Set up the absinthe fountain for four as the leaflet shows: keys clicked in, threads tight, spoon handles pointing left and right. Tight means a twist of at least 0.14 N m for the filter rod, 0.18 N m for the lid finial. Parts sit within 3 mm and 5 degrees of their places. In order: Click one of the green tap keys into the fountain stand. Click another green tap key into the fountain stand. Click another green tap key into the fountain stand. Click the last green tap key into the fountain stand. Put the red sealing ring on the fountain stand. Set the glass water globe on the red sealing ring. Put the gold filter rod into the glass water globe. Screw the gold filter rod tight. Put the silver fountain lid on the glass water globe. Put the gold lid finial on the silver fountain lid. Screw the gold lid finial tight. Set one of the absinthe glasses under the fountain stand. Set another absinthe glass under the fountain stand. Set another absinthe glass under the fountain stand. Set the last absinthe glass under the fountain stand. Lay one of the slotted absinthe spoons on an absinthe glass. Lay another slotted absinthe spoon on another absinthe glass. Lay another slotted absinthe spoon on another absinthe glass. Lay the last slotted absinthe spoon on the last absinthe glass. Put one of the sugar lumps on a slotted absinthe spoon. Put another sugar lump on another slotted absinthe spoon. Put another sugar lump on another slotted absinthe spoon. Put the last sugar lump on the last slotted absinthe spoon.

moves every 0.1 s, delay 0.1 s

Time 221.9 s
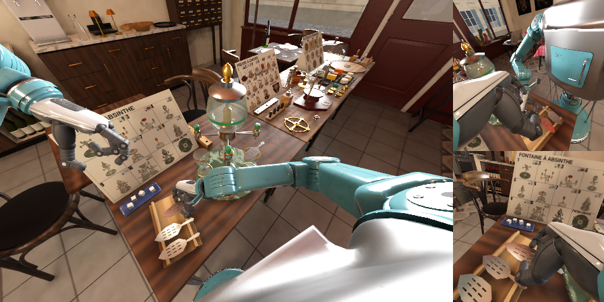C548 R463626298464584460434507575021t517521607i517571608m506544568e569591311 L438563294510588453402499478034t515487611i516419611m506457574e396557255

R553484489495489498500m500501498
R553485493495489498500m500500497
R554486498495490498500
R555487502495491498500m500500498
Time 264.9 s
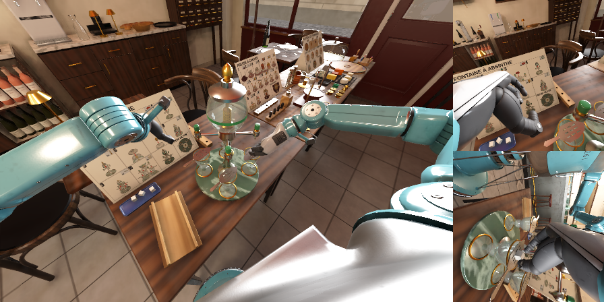C548 R526606347451574546433502426010t515529625i515565626m507544565e615547301 L452583340536586536573498431025t516481606i516426608m506456574e400557258

R488482461490505494500i500502500m500498505
R477495455488506493500m500500506
R470506455486506493500
R467512457486507494500m499501504
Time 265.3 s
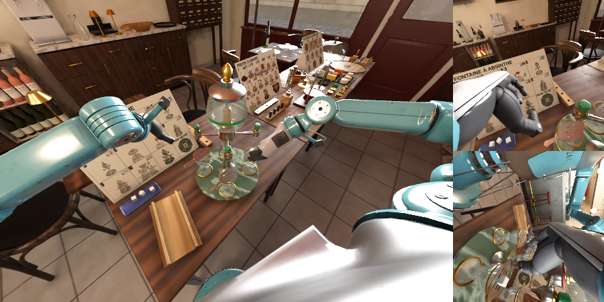C548 R522599332461583539428499431013t515526625i515567626m507542571e617543299 L452583340536586536572499431025t516481606i516426608m506456574e400557258

R466516458486508495500e480518523
R465517459486509495500
R464517462486511495500
R464519464486513495500
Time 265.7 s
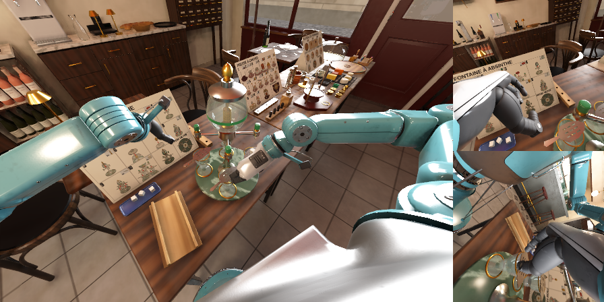C548 R508605313472593526420492440014t515526625i515567626m506543574e609551308 L452583340535586536573499431025t516481606i516426608m506456574e400557258

R467519468487514496500
R470517472488515496500
R473514477489516496500
R476511482490517497500
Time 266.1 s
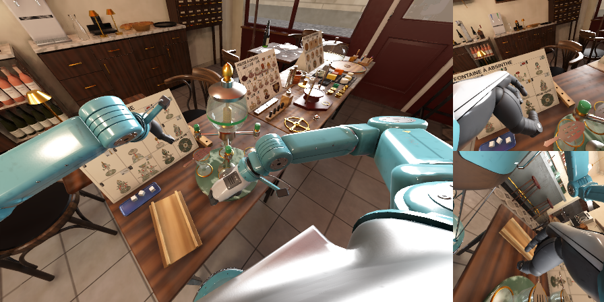C548 R496613300482597513411489457014t515526625i515567626m506543574e594564317 L452582340535586536573499431025t516481606i516426608m506456574e400557258

R479510487491518497500
R481509490491518497500
R482508493492518498500
R484507496493518498500
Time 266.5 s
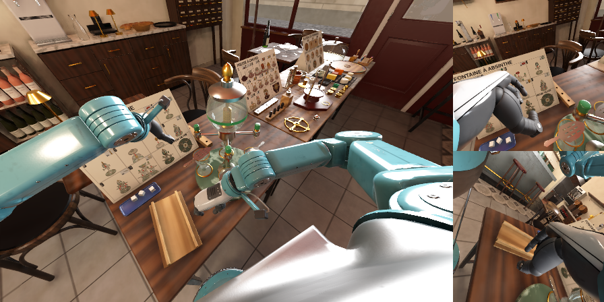C548 R485618292490599501402490485014t515526625i515567626m506543574e583576317 L452582340535586536573499431025t516481606i516426608m506456574e400557258

R485505498493518498500
R485504500493518498500
R485505502493518499500
R485505504493518499500
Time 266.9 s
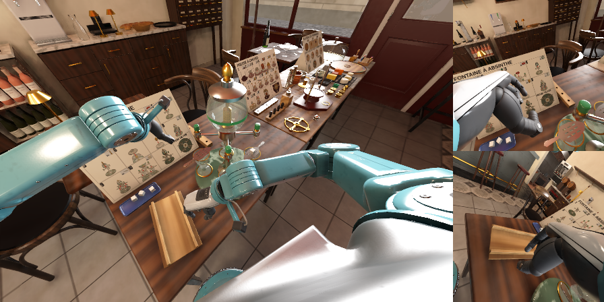C548 R479621290492599492401493513014t515526625i515567626m506543574e575584315 L452582340535586536573499431025t516481606i516426608m506456574e400557258

R485504505493519500500
R485504507494519500500
R484504509494518500500
R483504509494518501500
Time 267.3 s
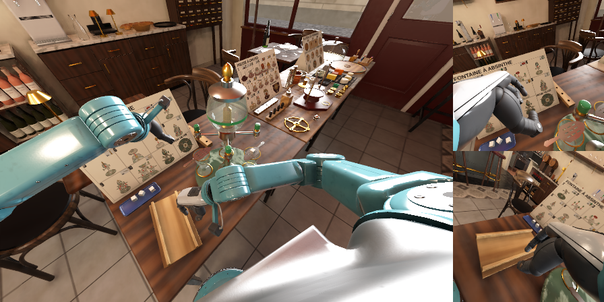C548 R472622292490598484408497540014t515526625i515567626m506543574e568591312 L452583340536586536573499431025t516481606i516426608m506456574e400557258

R482503510494518502500
R481504511494519503500
R479504513495519503500e482509491
R477505514495518504500
